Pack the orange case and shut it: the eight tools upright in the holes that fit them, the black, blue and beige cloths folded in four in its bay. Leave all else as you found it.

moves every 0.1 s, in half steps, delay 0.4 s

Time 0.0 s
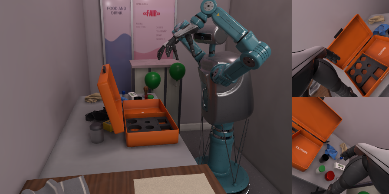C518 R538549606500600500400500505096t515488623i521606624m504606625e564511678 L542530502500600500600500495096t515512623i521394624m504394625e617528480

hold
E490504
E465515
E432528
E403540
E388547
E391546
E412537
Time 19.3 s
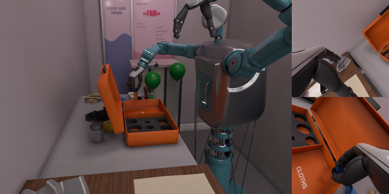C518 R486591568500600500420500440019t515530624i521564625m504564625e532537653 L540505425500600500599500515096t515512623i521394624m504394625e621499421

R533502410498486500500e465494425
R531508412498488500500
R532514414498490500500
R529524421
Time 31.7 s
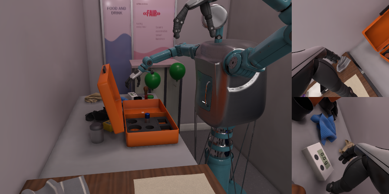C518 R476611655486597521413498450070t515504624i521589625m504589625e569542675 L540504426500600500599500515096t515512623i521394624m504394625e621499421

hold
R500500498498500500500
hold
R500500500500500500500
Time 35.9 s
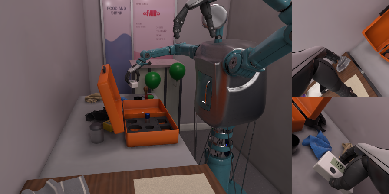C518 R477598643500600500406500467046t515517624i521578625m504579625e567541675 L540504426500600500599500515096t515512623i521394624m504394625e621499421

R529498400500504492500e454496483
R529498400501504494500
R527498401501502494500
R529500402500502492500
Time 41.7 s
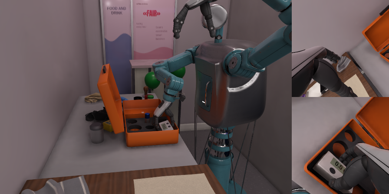C518 R527618494531595505406531486050t515515624i521580625m504580626e524561568 L540505426500600500599500515096t515512623i521394624m504394625e621499421

hold
Ri500502500
Ri500503500
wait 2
R498500498
R496496499
R496488499
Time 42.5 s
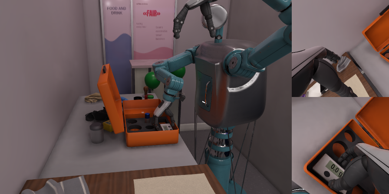C518 R526618494531595505406531486055t515512625i521583625m504582626e524560569 L540504426500600500599500515096t515512623i521394624m504394625e621499421

R494480499t500499500i500499500
R494474499i500498500
R491468498
R489464498i500498500
R494476499i500499500
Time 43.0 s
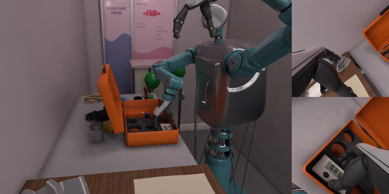C518 R526617494531595505406531486056t515512625i521585625m504582626e523560568 L540505425500600500599500515096t515512623i521394624m504394625e621499421

R498490500
hold
R500500500
R500498500t500497500i500502500m500503500
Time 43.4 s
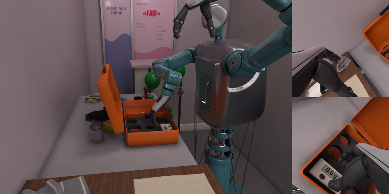C518 R524610494531595505406531486056t515512625i521583625m504582626e523557568 L540505426500600500599500515096t515512623i521394624m504394625e621499421

R497478505t500491500i500508500m500508500
R494456511t500486500i500513500m500513500e487462509
R491444524t500487500i500512500m500512500e481444518
R489442537500500502500e476438535
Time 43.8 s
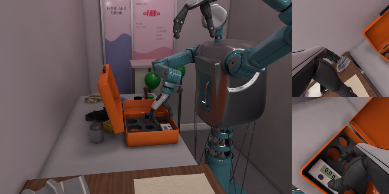C518 R523609494531595505406531486056t515512625i521582625m504582626e522556568 L540505426500600500599500515096t515512623i521394624m504394625e621499421

R490458561499500504500i500503500e473448556
R490478582499500506500e473470577
R488492594499500506500e477488586
R487498598499500506500
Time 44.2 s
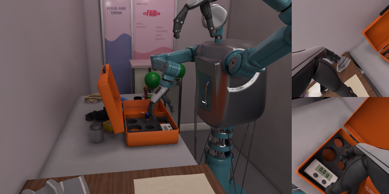C518 R522600498530595505406531486083t515498625i521595625m504595626e520549571 L540504425500600500599500515096t515512623i521394624m504394625e621499421

R488500600501500506500
R489500600501500506500
R489502600501500506500
R489502600499500506500e508494602
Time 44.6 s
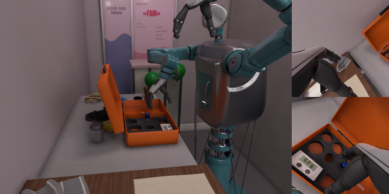C518 R520595515525597503404526485086t515496625i521597625m504597626e514542586 L540504426500600500599500515096t515512623i521394624m504394625e621499421

R488500600499500506500e517492605
R488500600501502506500e525494605
R488500600501500506500e535496605
R489500600499500506500e546498609
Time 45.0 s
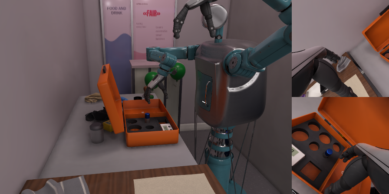C518 R517595537521598503403521485086t515496625i521597625m504597626e513542607 L540505426500600500599500515096t515512623i521394624m504394625e621499421

R489500600499500506500e558508607
R488500600501500506500
R487500598501500506500
R489500578499500506500
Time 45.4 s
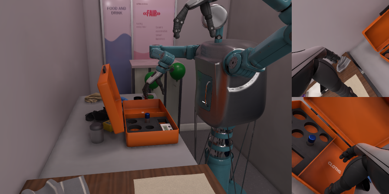C518 R514595558516599502402516485086t515496625i521597625m504597626e518541631 L540505425500600500599500515096t515512623i521394624m504394625e621499421

R494500540
hold
hold
hold
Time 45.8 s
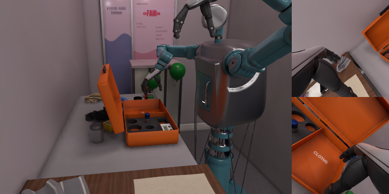C518 R511595579511599501402511485086t515496625i521597625m504597626e533542654 L540504426500600500599500515096t515512623i521394624m504394625e621499421

R489506518500502502500
R477510539501502506500
R469516559500500508500
R465518570498500511500
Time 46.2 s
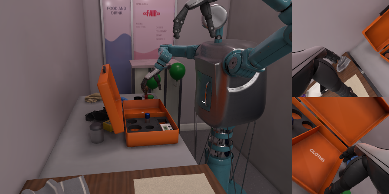C518 R511595582510599501402510485086t515496625i521597625m504597626e538542659 L540505425500600500599500515096t515512623i521394624m504394625e621499421

R469520582498500511500
R477518586500500508500
R489518590
R500516592500502502500
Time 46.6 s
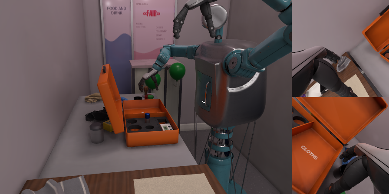C518 R506598591505600501401506486086t515496625i521597625m504597626e545543664 L540505425500600500599500515096t515512623i521394624m504394625e621499421

R506516593
R510520590
R515526576
R518534562
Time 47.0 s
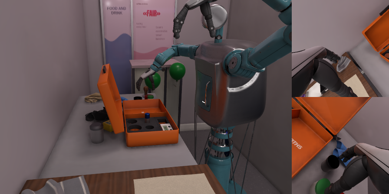C518 R502602610501600501401501486086t515496625i521597625m504597626e563542673 L540505426500600500599500515096t515512623i521394624m504394625e621499421

R518542541
R515544524e515504503
R511540512e504508501
R505532505
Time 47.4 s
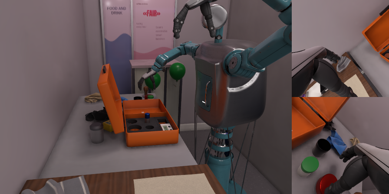C518 R504607627501600501401501486086t515496625i521597625m504597626e580539677 L540504426500600500599500515096t515512623i521394624m504394625e621499421

R502520502
hold
hold
hold
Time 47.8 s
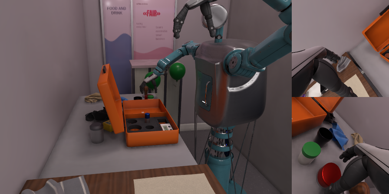C518 R507615632501600501401501486086t515496625i521597625m504597626e584540678 L540504426500600500599500515096t515512623i521394624m504394625e621499421

R500510500t501502500i500499500
R500520500t501505501i500496501m500499500
R498524500t500501500i500498500m500498500
R498522498t500502500i500498500m500499500
R500520498t500509501i500494501m500497500
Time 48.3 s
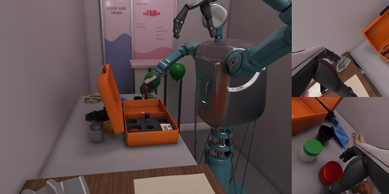C518 R507617632501600501401501486086t515496625i521597625m504597626e583540678 L540505426500600500599500515096t515512623i521394624m504394625e621499421

R500516500t500499500i500501500m501500500
Rt500505500i500496500m500497499
R500502498498498502500t500496499i500503499m500499500
Rt500502500i500499500m500498500
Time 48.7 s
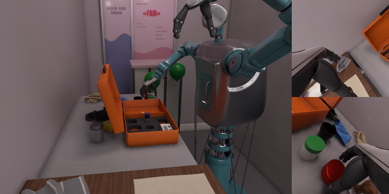C518 R507621632501600501401501486081t515498625i521594626m504596626e581541677 L540505426500600500599500515096t515512623i521394624m504394625e621499421

R500500500500500500500t500496499i500503499m500501500
hold
Ri500502500
Rt500502500i500497500m500497500
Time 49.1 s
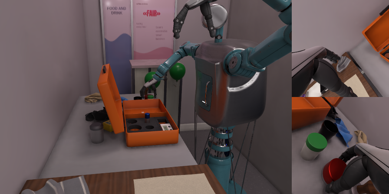C518 R507624632500600500401500486074t515503625i521591626m504593625e580541677 L540505426500600500599500515096t515512623i521394624m504394625e621499421

Rt500508500i500490500m500491500
Rt500506500i500498500m500497500
Rt500507500i500497500m500498500
Rt500501500i500497500m500498500
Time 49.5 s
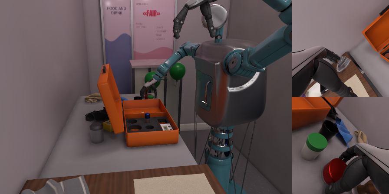C518 R507624632500600500401500486080t515499624i521594625m504594625e580541677 L540505426500600500599500515096t515512623i521394624m504394625e621499421

Rt500504500m500495500
Rt500504500i500495500m500495500
Rt500501500i500499500m500499500
Rt500508500i500494500m500499500
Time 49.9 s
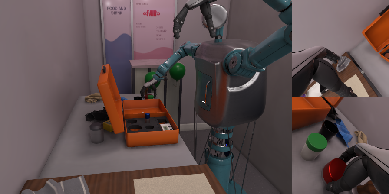C518 R507624632500600500401500486067t515507624i521589625m504589625e580541677 L540505426500600500599500515096t515512623i521394624m504394625e621499421

Rt501516499i500490499m500496499
Rt501520498i500487499m500494499
hold
Rt501521498i499485499m500492499
Rt501519498i499486499
Rt501518498i499487499m500493499
R500496500t501517498i499488499m500494499
R498476500t501516499m501495500
R496452499t501515499i500489500
R493430495
R489420488i499490500
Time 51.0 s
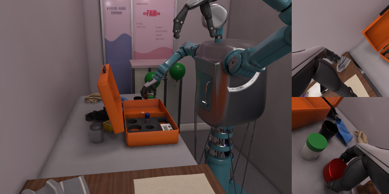C518 R507624632500600500401500486059t515510624i521584625m504584625e580541677 L540505426500600500599500515096t515512623i521394624m504394625e621499421

R480428471500494500500t501515499i499490499m500495499
R470444451500488500500t501516499i499489499
R460462433500484500500
R455474419500480500500
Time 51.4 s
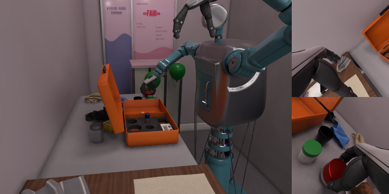C518 R506615632500600500401500486060t515509624i522584626m504584625e583539678 L540504426500600500599500515096t515512623i521394624m504394625e621499421

R454480413500480500500
R458482411500480500500
R467486409500476500500
R479490406498470500500e423504462
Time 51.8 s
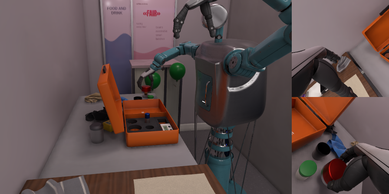C518 R500603622500600500402500479060t515509625i521584626m504584625e576540677 L540504426500600500599500515096t515512623i521394624m504394625e621499421

R487492403498468502500e429502461
R491496402500468502500e427502453
R492498400500468500500e429502449
R492496400498468500500
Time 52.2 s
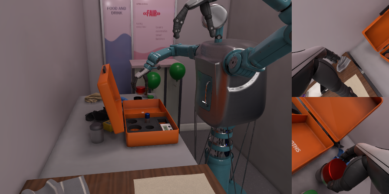C518 R491599603501600501407501463060t515509625i521584626m504584625e557543671 L540505426500600500599500515096t515512623i521394624m504394625e621499421

R492496400498468500500
R492496402500468500500
R492496402500468500500
R492496400498468500500e447498427
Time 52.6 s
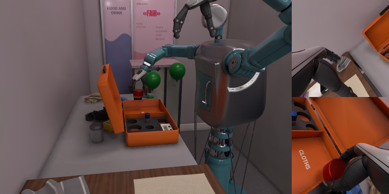C518 R489599582500600501418501442060t515509625i521584626m504584625e541543661 L540504426500600500599500515096t515512623i521394624m504394625e621499421

R494498399498466500500e449496420
R492496400500466502500
R492496402500468502500
R496496401498470500500
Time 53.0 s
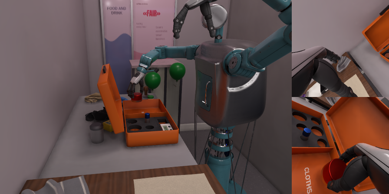C518 R487598561500600501435501424060t515509625i521584626m504584625e528544647 L540505426500600500599500515096t515512623i521394624m504394625e621499421

R501500402498472500500
R505502401498474500500
R507504401500476500500e487506407
R507508405500478500500e493506405
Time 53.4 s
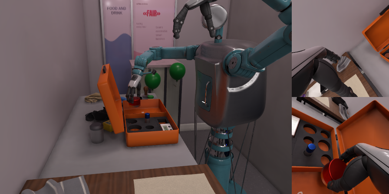C518 R485598539500600501455501411060t515509625i521584626m504584625e518544629 L540505426501600500599500515096t515512623i521394624m504394625e621499421

R507516421498482502500e498514421
R506530440498486502500e504522438
R503542465e504524460
R503550483500498500500
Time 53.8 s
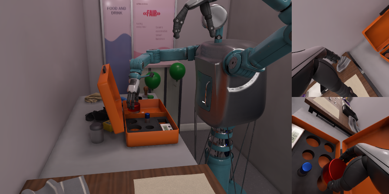C518 R486599518501600501474501403060t515509625i521584626m504584625e513546609 L540504426501600500599500515096t515512623i521394624m504394625e621499421

R501546496
R500536498
R500520500
hold
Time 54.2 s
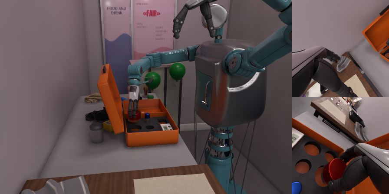C518 R487605504500600500484500401060t515509625i521584626m504584625e514550595 L540505425500600500599500515096t515512623i521394624m504394625e621499421

hold
hold
R500502500
R502506498
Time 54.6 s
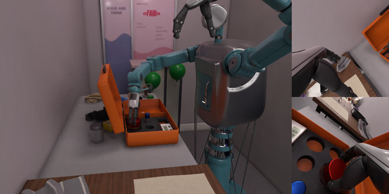C518 R487613504500600501484501401060t515509625i521584626m504584625e515555593 L540505426500600500599500515096t515512623i521394624m504394625e621499421

R504508497
R502508500
R500510500
R500510500
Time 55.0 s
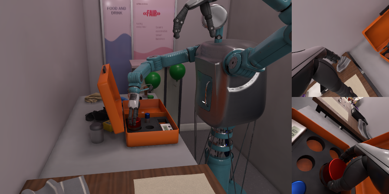C518 R487614504500600501484501401060t515509625i521584626m504584625e515555593 L540505426500600500599500515096t515512623i521394624m504394625e621499421

R500508500
R500508500
R500508500
R500510500
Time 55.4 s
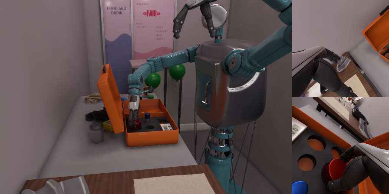C518 R488616503500600500484500401060t515509625i521584626m504584625e515557593 L540505426500600500599500515096t515512623i521394624m504394625e621499421

R500510500
R500508500
R500508500
R500508500
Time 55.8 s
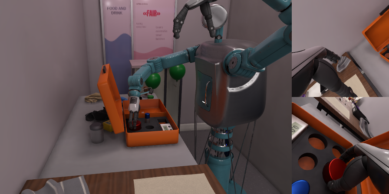C518 R487618503500600500484501401060t515509625i521584626m504584625e515558593 L540505426500600500599500515096t515512623i521394624m504394625e621499421

hold
R500498500
hold
hold
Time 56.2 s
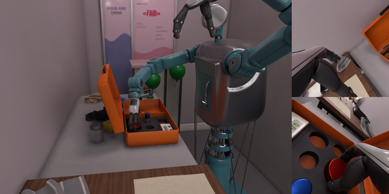C518 R488621503500600500484500401060t515509625i521583626m504584625e516559592 L540505426500600500599500515096t515512623i521394624m504394625e621499421

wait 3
R500500500t501510500i499493500m500497500
Rt500502500i500498500m500499500
Rt500499500i500501500m500501500
Rt500499500i500501500m500502500
Rt500498500i500502500m500502500
Rt500498500i500503500m500503500
Rt500495500i500506500m500506500
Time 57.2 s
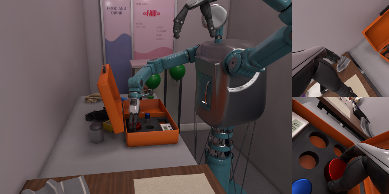C518 R488620503500600500484500401062t515507625i521584626m504585625e516559592 L540505425500600500599500515096t515512623i521394624m504394625e621499421

Rt500496500m500505500
hold
hold
hold
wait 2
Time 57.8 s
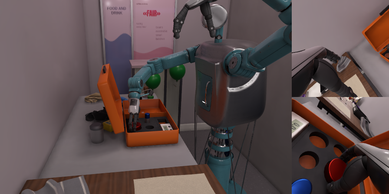C518 R488620503500600500484500401072t515503625i521590626m504590625e516559592 L540505426500600500599500515096t515512623i521394624m504394625e621499421

hold
R500494500
R500474502
R500456502
R500448500
R500454498
R500474500
R500492500
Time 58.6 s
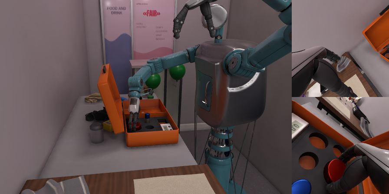C518 R488618503500600500484500401074t515502625i521591626m504591625e516558593 L540505425500600500599500515096t515512623i521394624m504394625e621499421

hold
hold
R500482512
R501464526
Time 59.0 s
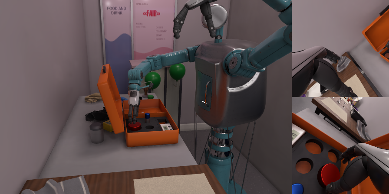C518 R488609503500600501484501401074t515502625i521591626m504591625e514554594 L540505425500600500599500515096t515512623i521394624m504394625e621499421

R499456545500506500500
R499460557500510500500e494468562
R498472574500520500500
R499484586500528498500
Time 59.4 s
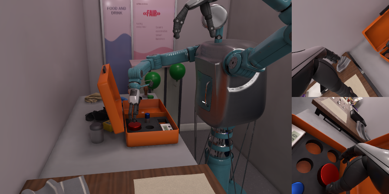C518 R487607505500600500484500401074t515502625i521591626m504591625e514553595 L540505425500600500599500515096t515512623i521394624m504394625e621499421

R498494592500534498500
R496498593502534500500
R498500594502534500500
R498500594500534500500
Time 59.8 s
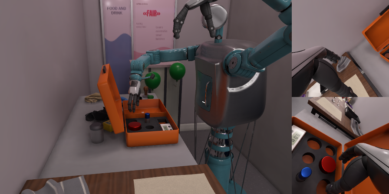C518 R487600518500600500473500404074t515502625i521591626m504591625e513547608 L540505425500600500599500515096t515512623i521394624m504394625e621499421

R498502594500534498500e534492579
R498500594500532498500
R498500594502532500500
R498502594502534500500
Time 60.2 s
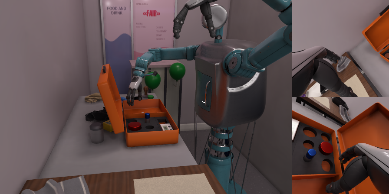C518 R487599539500600500450500413074t515502625i521591626m504591625e517546627 L540505425500600500599500515096t515512623i521394624m504394625e621499421

R498500594500534500500
R498500594500534500500
R498500594502534500500
R498500594502534500500e553490551
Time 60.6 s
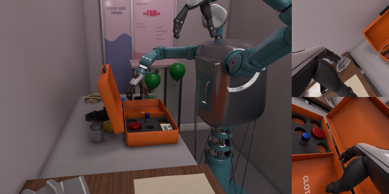C518 R487599559500600500430500428074t515502625i521591626m504591625e525545644 L540505426500600500599500515096t515512623i521394624m504394625e621499421

R498502592500532500500e554488546
R500506590500532500500
R502516581500532498500
R504528569502528498500
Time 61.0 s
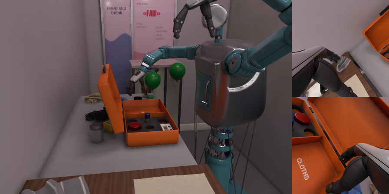C518 R486599579500600500414500448074t515502625i521591626m504591625e537545657 L540505426500600500599500515096t515512623i521394624m504394625e621499421

R504538548502518500500
R504542530500510500500
R503538516500504500500
R502532508
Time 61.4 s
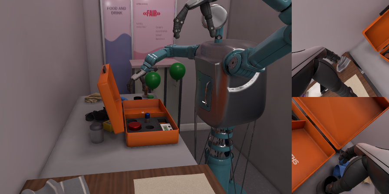C518 R486601597500600499405500470074t515502625i521591626m504591625e548544666 L540504426500600500599500515096t515512623i521394624m504394625e621499421

R500520502
hold
hold
hold
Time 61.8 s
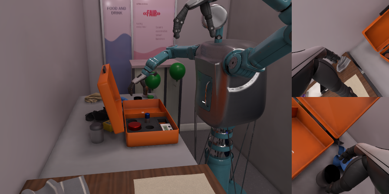C518 R487609603500600500403500477074t515502625i521591626m504591625e552546668 L540504426500600500599500515096t515512623i521394624m504394625e621499421

R500508500
R500518500t500505500i500497500m500498500
R500522502t500501500i500499500
R500522502t500504500i500498500
R500520500t500511500i500493500m500495500
